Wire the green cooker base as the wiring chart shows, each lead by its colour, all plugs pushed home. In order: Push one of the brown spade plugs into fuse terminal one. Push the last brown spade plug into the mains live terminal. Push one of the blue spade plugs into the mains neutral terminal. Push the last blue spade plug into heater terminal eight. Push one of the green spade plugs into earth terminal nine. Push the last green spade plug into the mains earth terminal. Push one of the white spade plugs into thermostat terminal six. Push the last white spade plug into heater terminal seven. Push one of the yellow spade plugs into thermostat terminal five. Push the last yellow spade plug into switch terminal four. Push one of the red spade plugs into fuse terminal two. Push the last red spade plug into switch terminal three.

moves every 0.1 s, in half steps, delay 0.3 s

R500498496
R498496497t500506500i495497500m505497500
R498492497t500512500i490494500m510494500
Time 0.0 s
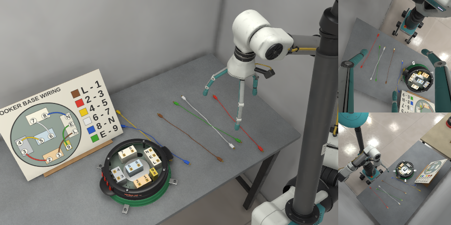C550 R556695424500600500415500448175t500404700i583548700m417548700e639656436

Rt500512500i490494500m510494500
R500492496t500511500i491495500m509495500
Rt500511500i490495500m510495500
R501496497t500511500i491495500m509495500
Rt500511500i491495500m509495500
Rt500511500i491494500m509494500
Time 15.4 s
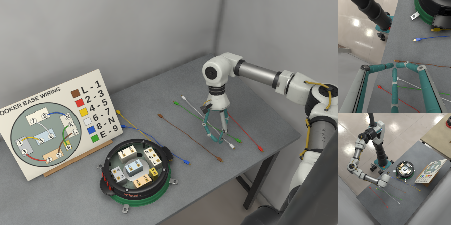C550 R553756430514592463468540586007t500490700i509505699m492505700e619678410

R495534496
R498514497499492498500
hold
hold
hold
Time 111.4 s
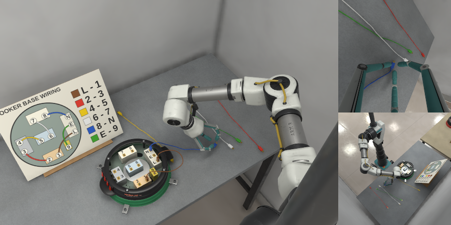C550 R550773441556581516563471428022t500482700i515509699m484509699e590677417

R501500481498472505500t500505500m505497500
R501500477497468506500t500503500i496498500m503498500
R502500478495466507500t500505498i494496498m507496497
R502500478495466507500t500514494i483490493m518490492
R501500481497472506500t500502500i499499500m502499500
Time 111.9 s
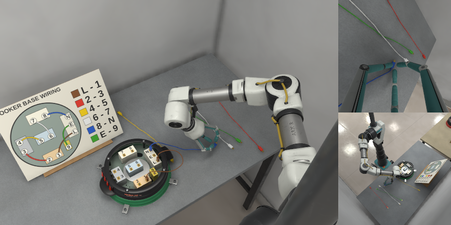C550 R550773440554582520569471433013t500488700i512507699m489507700e592677417

Rt500506498i492496497m508495497
Rt500500501i499500500m500499500
R499498498500498500500t500496502i503502502m496502502
R499498498t500496502
hold
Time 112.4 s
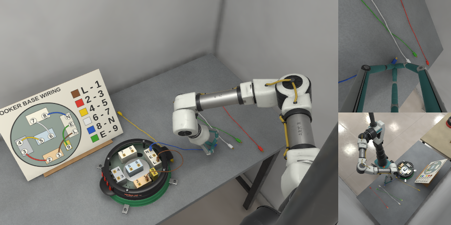C550 R550774437545585529583473450000t500493698i506503698m495503698e598675416

hold
hold
hold
hold
R502498499
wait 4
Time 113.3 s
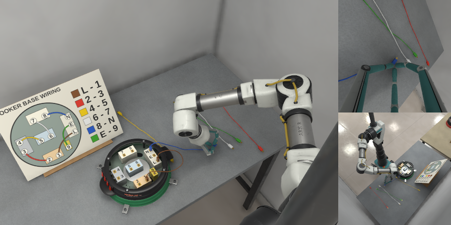C550 R550774437544585529583473451007t500490700i509505700m491505700e598675416

R497498511503522496500
R497500520505540493500
R497504515503528494500
R499508498499502498500
R503508485497478504500
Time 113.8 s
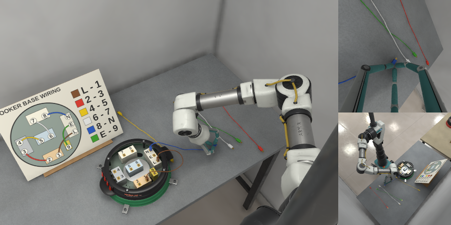C550 R550774438547584527580473446007t500490700i509505700m491505700e598675416

R505510481498470505500
R505514488498476505500
R503518496
R502516499
R503512501
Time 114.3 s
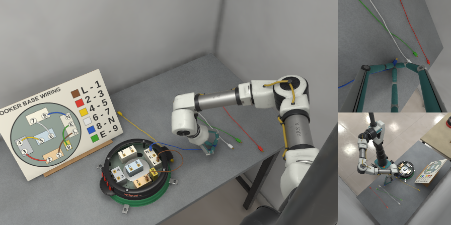C550 R550776438546584528581473448007t500490700i509505700m491505700e597677417

R509506504
R516502507500502500500
R526502513500514500500m499500500
R526502518500524500500t500498500
R516502525502526499500
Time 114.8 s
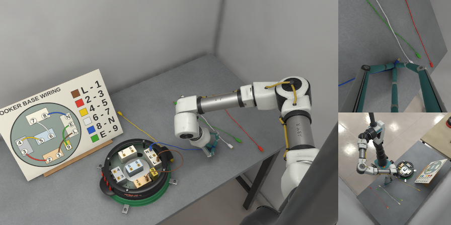C550 R551779438544585529583474451006t500491699i509505700m492505700e599678416

R503502530502520499500
R494500535500514500500t500497501
R489500538500510500500e477500504
R487500539500508500500m498500501
R486500536501508497500t500496502
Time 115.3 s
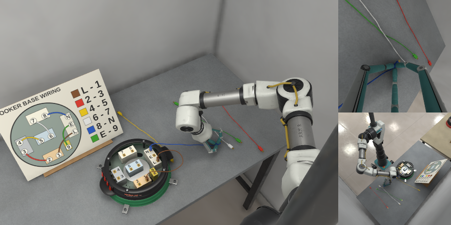C550 R554779443548585523576474440006t500491698i509505700m492506699e600678416

R491502525506506490500m497499500
R493504513510502481500
R497504504508500482500t500496502
Rt500495502
Rm499498501
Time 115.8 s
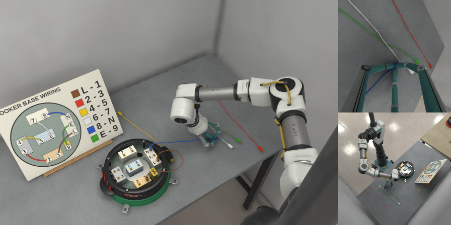C550 R552779450551583521572472436007t500491699i509505700m491506699e594678417

R502500499502500499500
Rt500494502
R502502499
hold
R502502499503500494500
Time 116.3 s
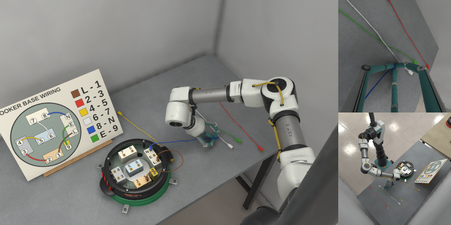C550 R552779450557579523570469435007t500491700i509505700m491505700e588679417

R502502499506500483500t500494501m499498500
R499502498510500474500
R496502497514500467500t500495501
R495502496515500466500
R497500495515500466500t500497501m500501500
R498496497513500470500t500498501m501501500
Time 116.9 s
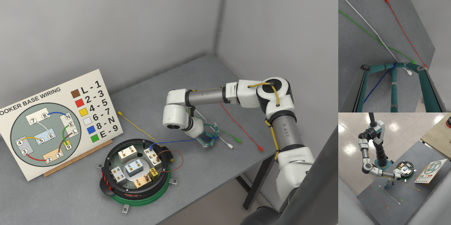C550 R553779450562574526568466434008t500489700i509505700m490504700e584680418

R501490497511500475500t500500501m501501500
R501488497508500482500t500503500m501501500
Rt500504499
Rt500504498
hold
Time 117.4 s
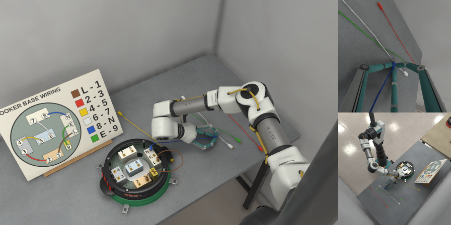C550 R553778451576556532559458431011t500485701i509505700m490505700e570684417

Rt500503499
Rt500503499m501498499
hold
Rm501497499
hold
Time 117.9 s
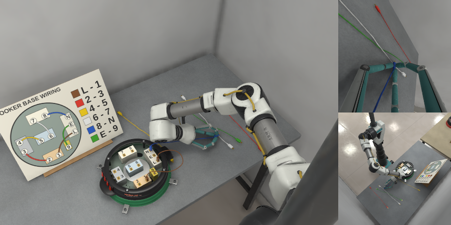C550 R554777451579552533557457430009t500489700i509505700m490507700e567685416

Rm502497499
Rm502496499
R498496497t500503499
R498492497
R498488497m503496499
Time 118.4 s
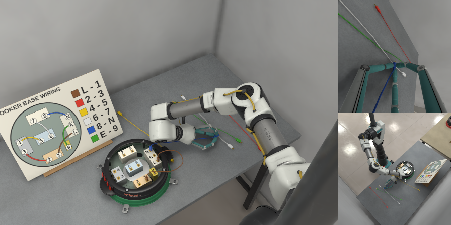C550 R554777451579552533557457430009t500489699i509505700m490507700e567685416

hold
hold
hold
R498496497497500504500m503495499
R496496497496500509500
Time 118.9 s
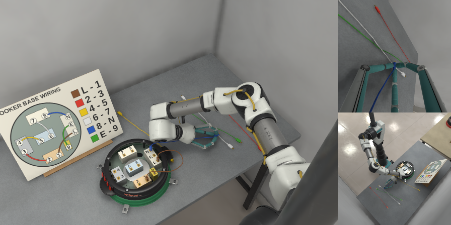C550 R553776451579552533557457430008t500489699i509505700m490506700e567684416

R495496496494500517500m504495499
R495498496491500525500
R493500495488500532500
R490502494486500536500
R488502491486500536500t500504500m503495498
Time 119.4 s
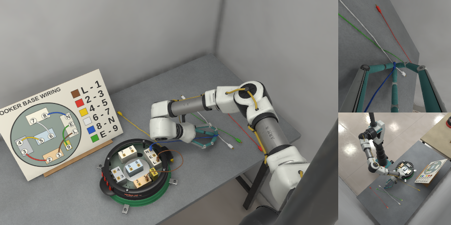C550 R553776450577556532559458431008t500489699i509505700m490506700e570683417

R486504492486500533500
R489504492490500526500
R490502494492500518500t500502499i502501500m502496498
Rt500497498i506504500m497499498
Rt500496498m496499498
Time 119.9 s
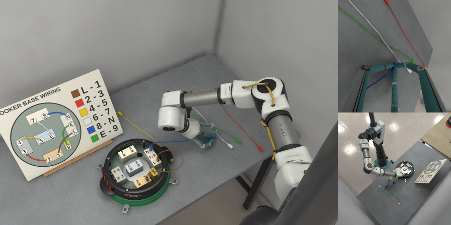C550 R550778449561575526568467435008t500489700i509505700m491505700e583680418

R498500497499500503500t500495499m496500499
R501498497m497503501
Rt500497501m498504502
Rt500497502m497504502
R499488498t500497502
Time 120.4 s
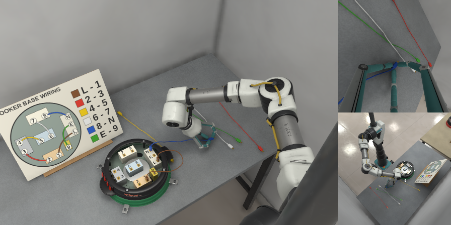C550 R548779449555581523571471436016t500486698i514508700m488504698e587680417

R499480498t500496501m497502501
R497476495498490501500
R495476491497480504500t500500499m500499500
R492480491497472506500t500502500
R492482491497470506500
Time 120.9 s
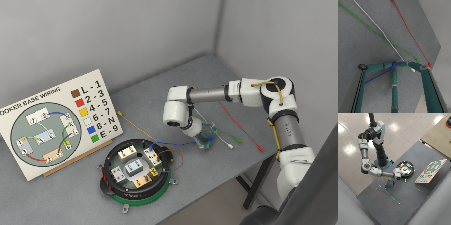C550 R548778449554581523571471436022t500482700i515509700m485509700e588679417

R492484491497468506500
R492484491497470506500m501500500
R495488491496478505500
hold
hold
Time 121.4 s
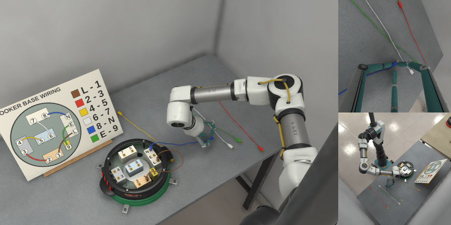C550 R546774448546583530582472450021t500483700i515509700m485508700e593676417

hold
hold
R507500501502506499500t500506500i495497500m505497500
R513502502502512499500
R512504500500512500500i495497500
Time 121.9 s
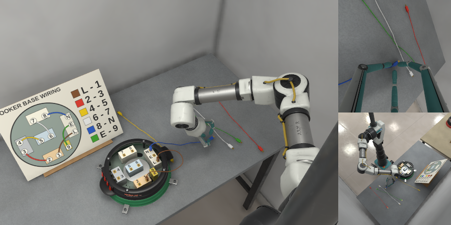C550 R545773447541585533587473459020t500484700i515509700m486508700e596674417

R506502499t500508497i490494496m510494496
R501510497t500501500i499499500m501500500
R501518497
R499524498t500497501
R499522498
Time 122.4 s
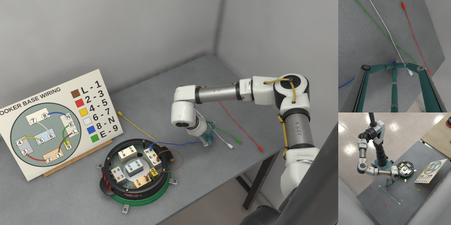C550 R547774448543585530585473454000t500493698i506503698m494503698e596675417

R499516498
R501512497
R509506500e504498500
R515502503
R522500506m499500500
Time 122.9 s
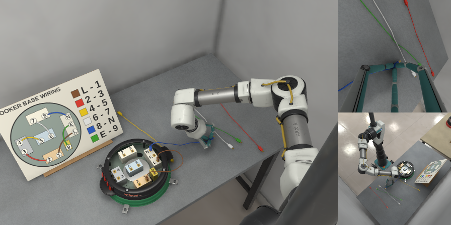C550 R547779448543585530584473454007t500490699i508505700m492505700e595677417

R522500506502500499500t500499501
R519500505504500495500
R515500503508500489500t500498501
R510502501512500484500m499500500
R506502499515500478500
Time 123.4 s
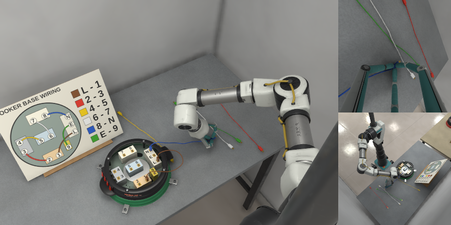C550 R550779449543585531585474454006t500491699i508505700m492505699e597677417

R503502496518500474500t500498501
R500500496518500471500
R499496494520500470500t500498501
R497494495522500469500
R499490494521500472500
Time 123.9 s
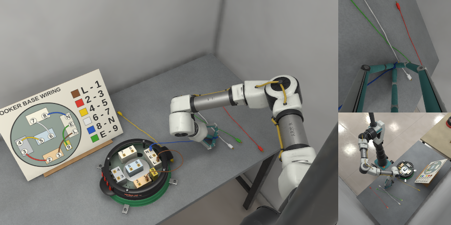C550 R553779450554575538581467451007t500490700i509505700m491505699e591677417

R498488497519500473500t500501499
R501488497516500480500
R501488497510500485500
hold
hold
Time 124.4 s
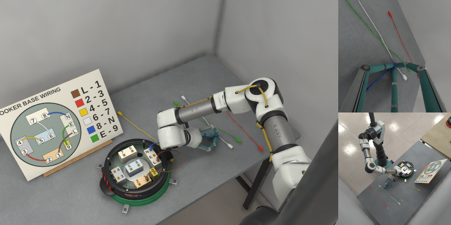C550 R553777450567557547573459446008t500489700i509505700m491505699e577681418

R501496497502500499500
hold
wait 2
R498498497
Rt500502500i499499500m502499500
Rt500503499i495497498m504498498
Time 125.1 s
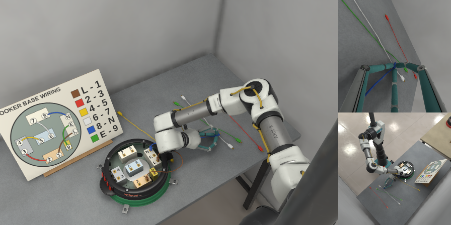C550 R554775450570552549571457444008t500489699i509505700m491505699e573682417

Rt500505498i492496497m507496497
Ri495497498m505497498
Rt500503499
hold
hold
R489486497496496505500
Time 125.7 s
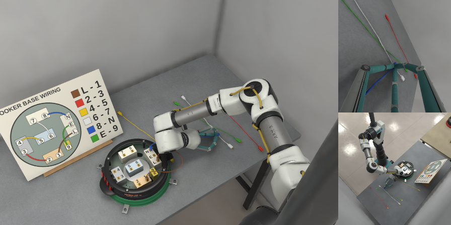C550 R554775450570552549571457444002t500492698i504502698m493505699e573682417

R476470495491490509500
R457446492483480519500
R441430492475470525500
R429420492467458527500
R423420490464448525500t500503499i497499499
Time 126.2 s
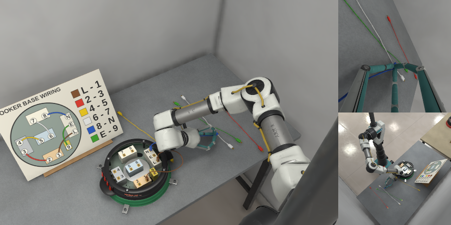C550 R551773450566556550574458448002t500492699i504502698m493505699e574680417

R422424491461438520500i498499499
R422432491459432514500i497499499
R423436493460430511500t500504499i496498499m505496498
R422438496460428511500
R422438496460428511500t500503499i497499499
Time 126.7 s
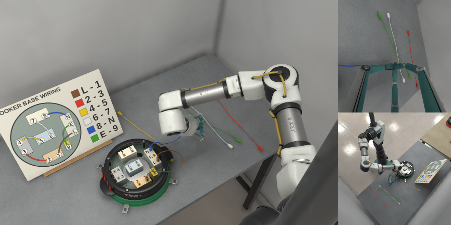C550 R534760449538577551592464486002t500492699i504502698m493505699e586667417

R423436497460426511500i498499499m504497499e539484492
R420438497461426508500e522486494
R420442497463426507500
R419450490465426503500
R420460483469426497500
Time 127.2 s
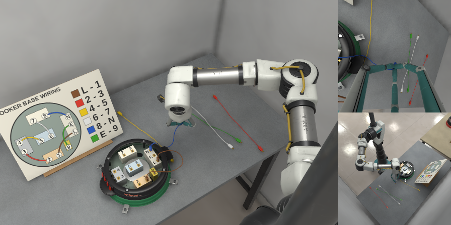C550 R517749447509592538587474543001t500492699i504502698m493505699e596660416

R418470472474424490500
R418480464478422485500
R418486456480422481500
R417488455482420480500
R419488454484420479500
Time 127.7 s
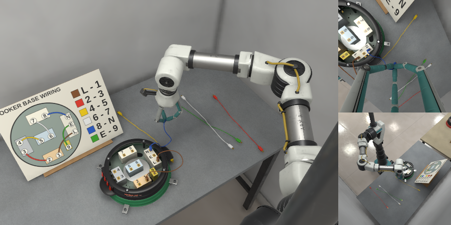C550 R499740443496599515551489585001t500492699i504502698m493505699e591660416

R419490454484422479500
R419490454484422479500
R421490453486422478500t500504499i497498499m505496498
R429492455490420478500i496498499m506496498
R441494455494420481500
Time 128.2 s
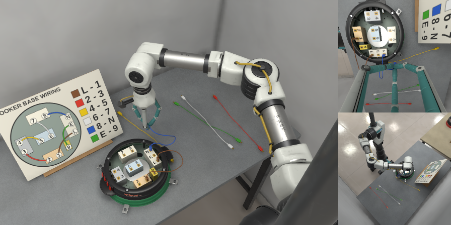C550 R485739435505600503502497600001t500492699i504502698m493505699e568661416

R457498460499420482500
R471502464505420484500i496498498
R481506467507420484500t500503499i498499499m504497498e459482480
R487510468508424486500
R489518472507436487500
